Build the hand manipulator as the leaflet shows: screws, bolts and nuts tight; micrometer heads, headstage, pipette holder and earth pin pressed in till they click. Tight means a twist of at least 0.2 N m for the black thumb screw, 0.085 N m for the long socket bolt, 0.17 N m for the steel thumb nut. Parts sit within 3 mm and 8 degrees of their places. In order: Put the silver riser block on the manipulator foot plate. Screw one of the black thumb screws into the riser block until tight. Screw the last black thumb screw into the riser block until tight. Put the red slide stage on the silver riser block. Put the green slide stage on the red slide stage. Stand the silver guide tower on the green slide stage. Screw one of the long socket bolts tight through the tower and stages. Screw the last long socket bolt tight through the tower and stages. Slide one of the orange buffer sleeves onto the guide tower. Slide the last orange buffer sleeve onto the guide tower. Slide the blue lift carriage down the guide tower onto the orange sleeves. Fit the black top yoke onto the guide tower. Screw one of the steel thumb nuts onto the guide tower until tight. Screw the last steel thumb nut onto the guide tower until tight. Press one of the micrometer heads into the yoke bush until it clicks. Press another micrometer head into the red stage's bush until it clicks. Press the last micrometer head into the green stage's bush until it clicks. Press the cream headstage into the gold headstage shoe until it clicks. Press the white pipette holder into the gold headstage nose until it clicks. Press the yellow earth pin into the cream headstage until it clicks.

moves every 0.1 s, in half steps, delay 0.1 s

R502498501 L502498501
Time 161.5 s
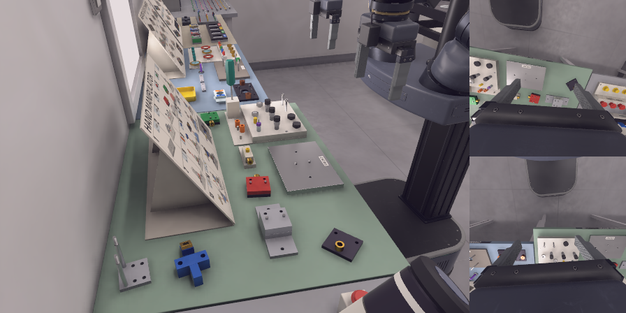C534 R565577521500600500523500403110e605480577 L568569416500600500523500403110e639484438

B502502499
B508509498
B516518496
B524526493
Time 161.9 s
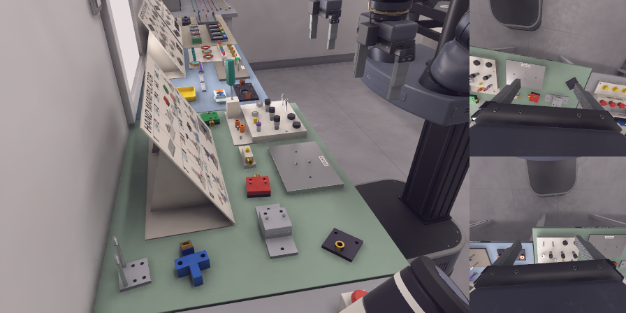C534 R563576518500600500522500403110e603480573 L565568413500600500522500403110e636484433

B531533491
B536539490
R502500501 B541545489
R501500498 B543547488
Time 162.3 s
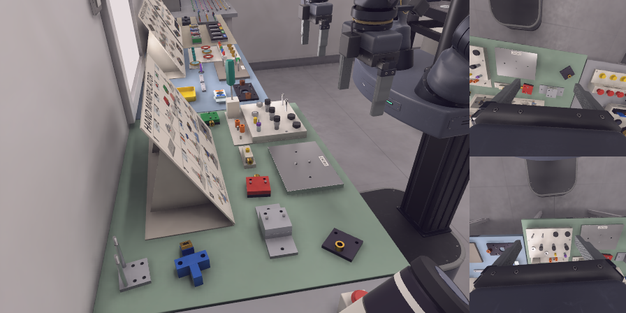C534 R550577498500600500519500402110e593480555 L548569393500600500519500402110e622484415

B545549487
B545548487
B543546488
B540544489
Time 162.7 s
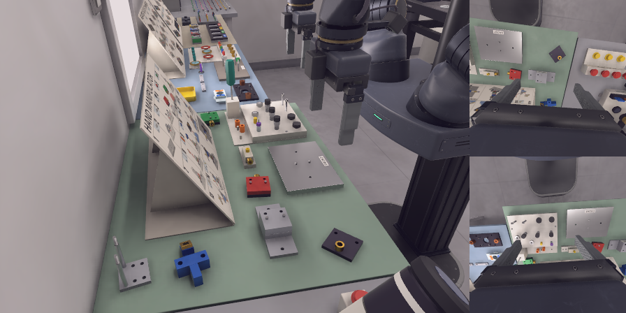C534 R537577480500600500516500401110e580480533 L531569375500600500516500401110e604484392

B535538490
B530533491
B523525494
B516517496
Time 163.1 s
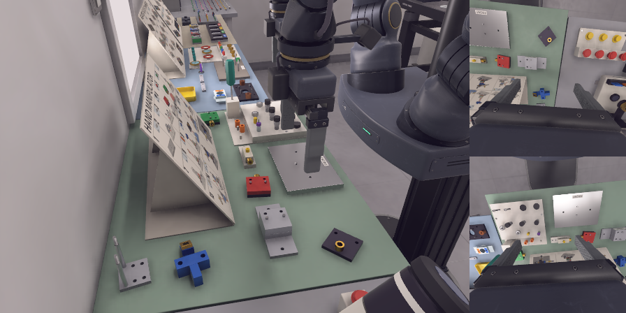C534 R526577467500600500513500401110e571479519 L518569362500600500513500401110e591484377

B507508498
hold
hold
hold
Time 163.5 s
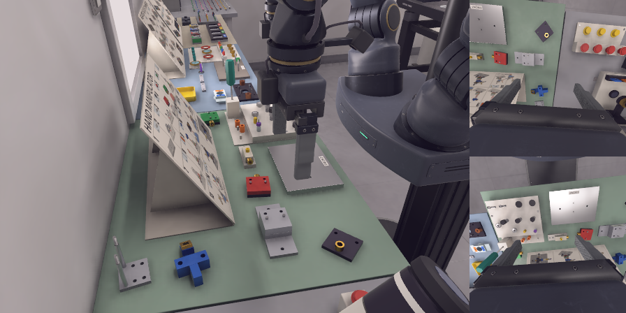C534 R525576465500600500513500401110e570479517 L517568361500600500513500401110e590484375

hold
R500502500 L502502501
R503510504e500512500 L503508504e500512500
R503526504e500528500 L503524504e500528500
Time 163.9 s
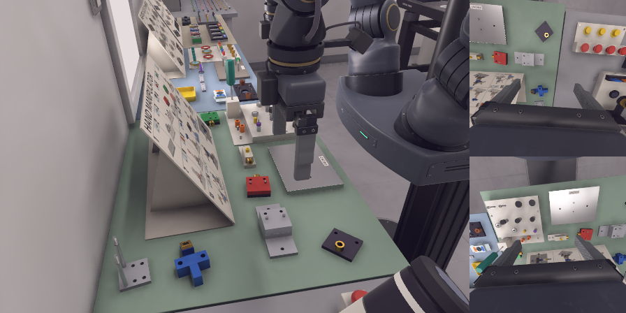C534 R525579465500600500513500401110e570480517 L517570361500600500513500401110e590485375

R502542501e498540499 L502540501e498542499
R502550501e495544497 L502550501e496544500
R502548501e496544498 L502550501e496544500
R502544501e498542499 L501542503e498542499
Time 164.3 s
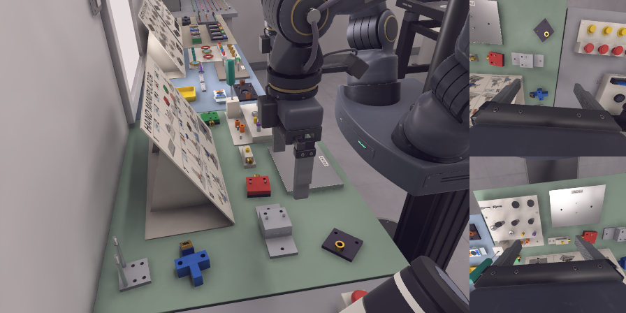C534 R525588465500600500513500401110e569489516 L517580361500600500513500401110e589494375

R502538501e500542500 L502536501e500542500
R502540501e500542500 L502538501e500542500
R502540501e500542500 L502540501e500542500
R502540501e500542500 L502540501e500542500
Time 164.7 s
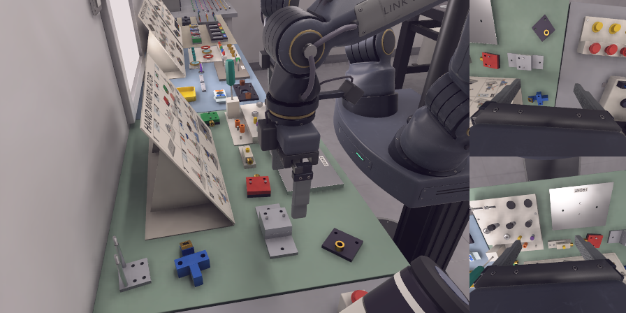C534 R525597465500600500513500401110e569498516 L517589360500600500513500401110e589503374

R501528503e505540504 L502528501e502540501
R502512501e505524504 Le504526502
L503500504
hold
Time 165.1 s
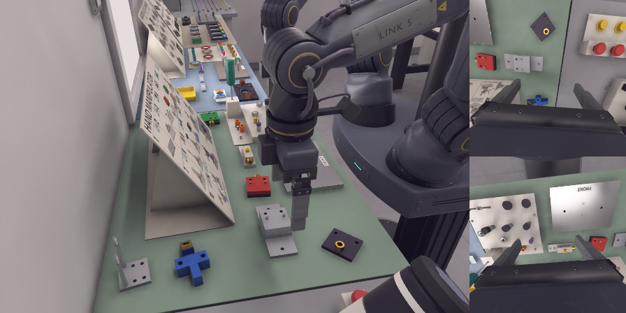C534 R525601465500600500513500401110e570504517 L517592361500600500513500401110e590509375

L502502501
hold
R503502504500496500489 L501502503500504500491
R510506516500466500500 L501516516505534503500
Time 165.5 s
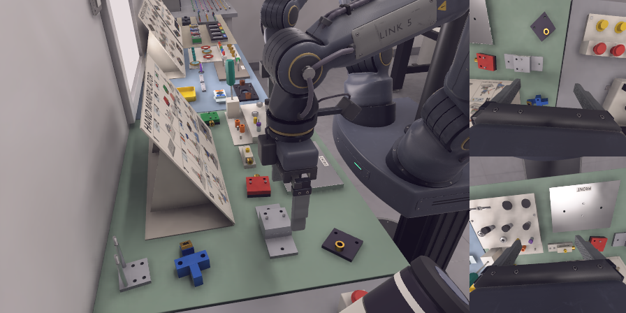C534 R525601465500600500517500401110e570504517 L517593361500600501509501400110e590508375

R518512528500432500479 L500536533511570505482
R523518535500412500500 L500546542514592507500
R523518535500410500468 L499550544515598510491
R523518535500408500500 L500552547515600514500
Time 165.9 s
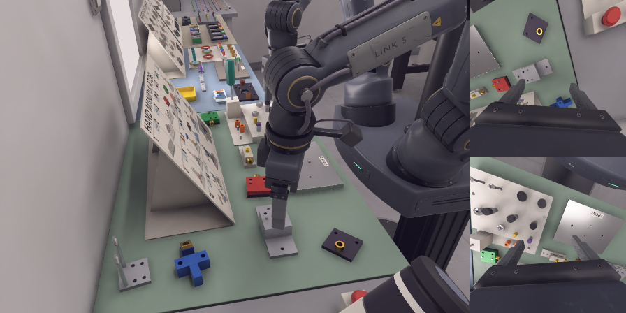C534 R530605472500600500572500431078e572504522 L516604370498599512444509417083e588510372

R523518535500408500484 L498550546514598518491
R525518536500408500500 L499548544513598519500
R522518537500408500489 L500550542512596521497
R523518535500408500500 L501550536511572519500
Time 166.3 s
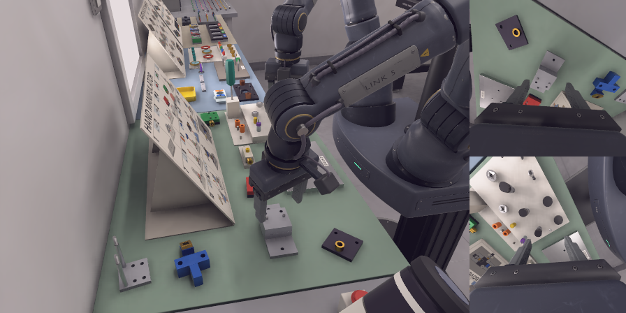C534 R534608479500600500599500483056e575504528 L516613378497598522406505467071e584515367

R523518535500408500489 L500550529507542512500
R523516535500410500500 L501530516502518505500
R522516537500408500490 L501512507
R523518535500410500500
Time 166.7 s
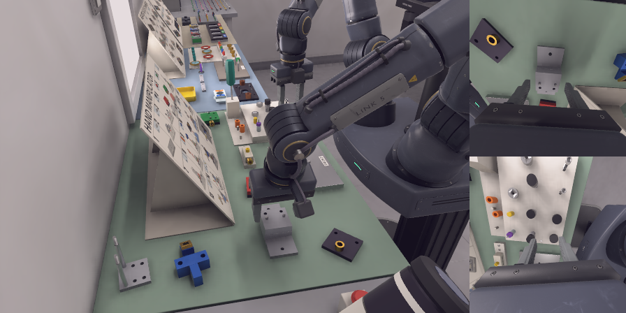C534 R538612487500600500587500549035e579504532 L516620382497597526401500487071e581518364

R520516532500416500500
R515510520500446500500
R507502508500478500500
hold
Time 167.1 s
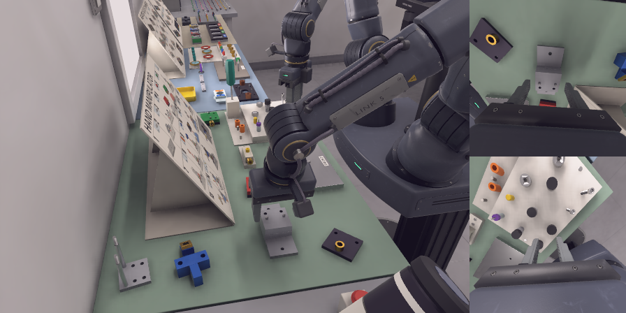C534 R541615491500600500560500580035e581504534 L516620382497597526401500486071e581518364

hold
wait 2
L503498499
hold
hold
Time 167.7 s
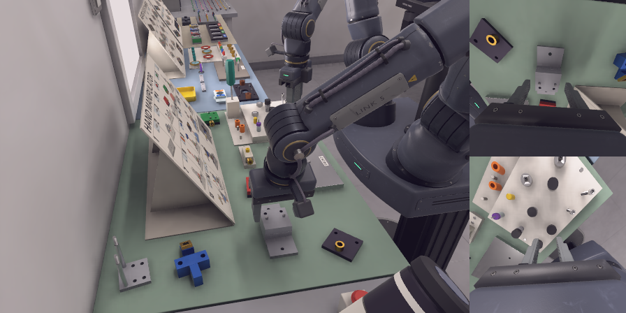C534 R541615491500600500560500580035e581504534 L516620381497597526401500486071e581517364

L502498501
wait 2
L501516507
L501534512
L500542513
L501536512
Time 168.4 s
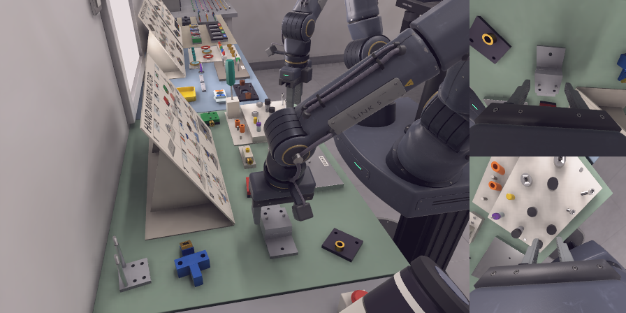C534 R541615491500600500560500580035e581504534 L516626383497597526401501486071e578520363

L501520507
hold
hold
L502498501502500501460
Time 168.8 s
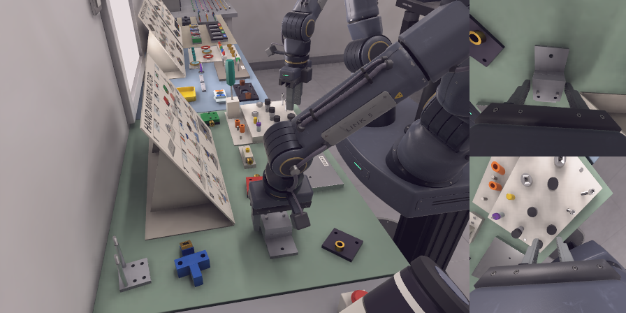C534 R541614491500600500560500580035e581504534 L515629384497597526401500486071e576521363

L502500501502500501460
L502500501499500502460
L502498501499500502460
L502498501500500500490
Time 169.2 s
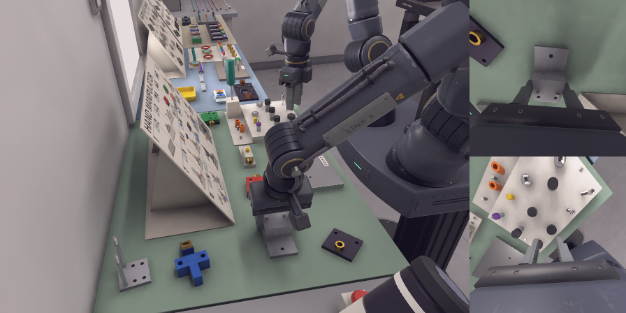C534 R541615491500600500560500580035e581504534 L515629384496597526401500486056e576521363

L502498501500500500490
L502498501500500500490
hold
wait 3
L502484501
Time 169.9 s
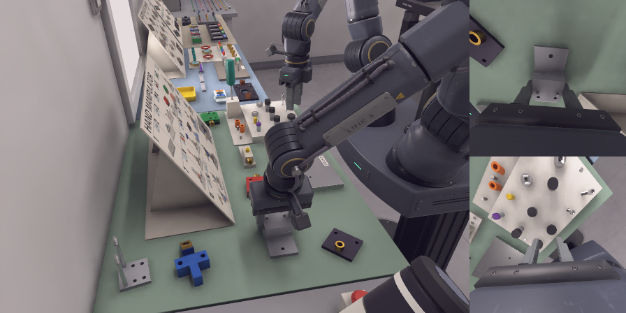C534 R541615491500600500560500580035e581504534 L516629384496596526401500486056e576521363

L504470506
L513456528
L525450554
L536458582
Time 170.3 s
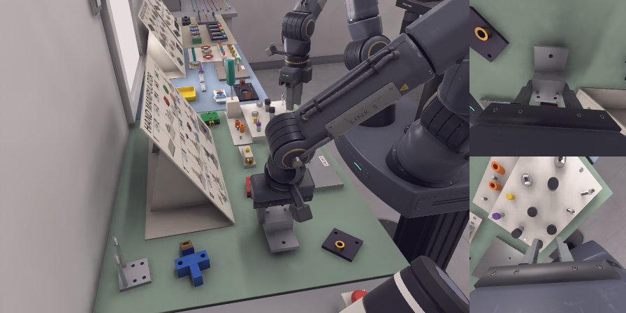C534 R541614491500600500560500580035e581504534 L517623388496596526401500486056e581516366

L543472596
L547486602
L547492602
L548496605
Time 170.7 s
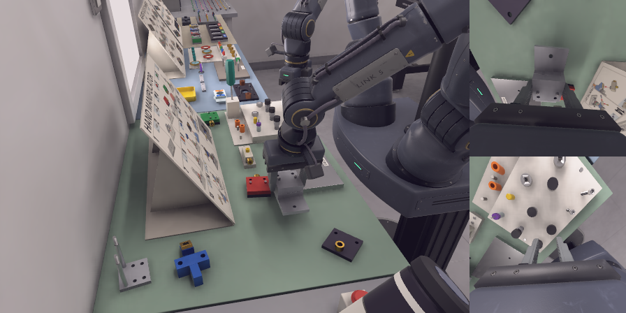C534 R541615491500600500560500580035e581504534 L526619408496597526401500486056e585511373

L545496601
L546496599
L545498597
L533510571
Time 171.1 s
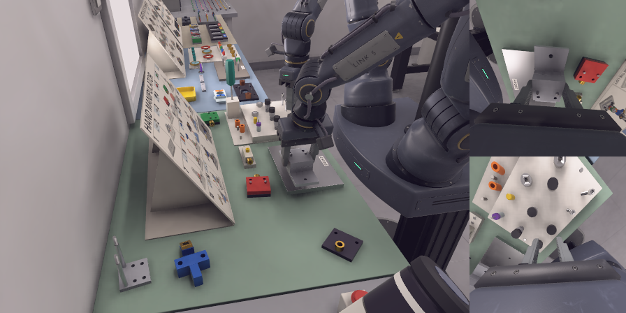C534 R541615491500600500560500580035e581504534 L537619433496597525401500486056e582509380

L520520543
L511516519
L505502504
hold
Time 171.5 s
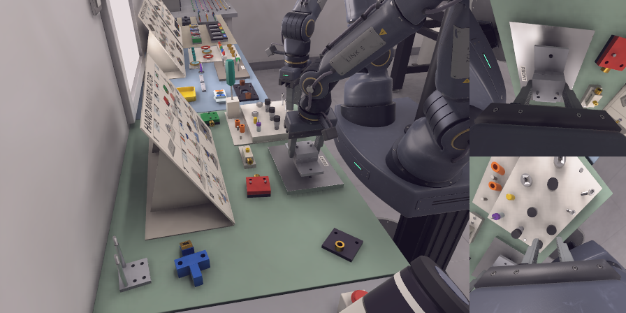C534 R541615491500600500560500580035e581504534 L540622438496597526401500486056e579509383

hold
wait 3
L502502501
L502508501
L502510501
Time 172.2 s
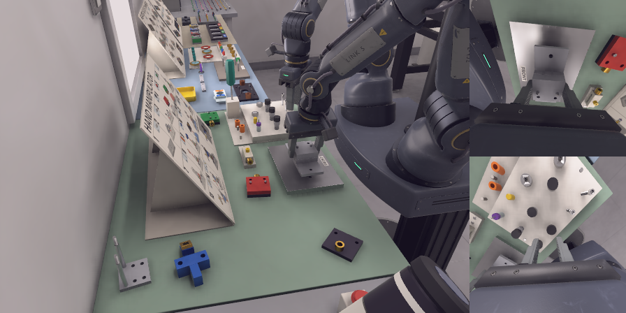C534 R541615491500600500560500580035e581504534 L540623438496597526401500486056e578510383

L502510501
L502510501
L503510499
hold
